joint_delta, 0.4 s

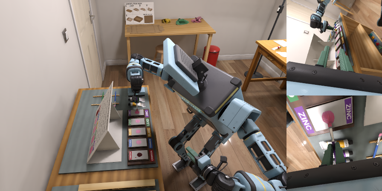R joints 138 71 -91 135 -80 105 3, 365 -331 87, -9 -16 -98, 87 -49 0, 8. L joints 70 72 -24 114 -29 71 -149, 416 231 192, -13 -97 -21, -12 22 -97, 28. Torso joints 258. Base. Camera 887 565 972, -42 -65 -63, -83 55 -1

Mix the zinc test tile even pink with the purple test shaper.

R498443493476503488532499 L498500499501499499499500 T501 B500500500
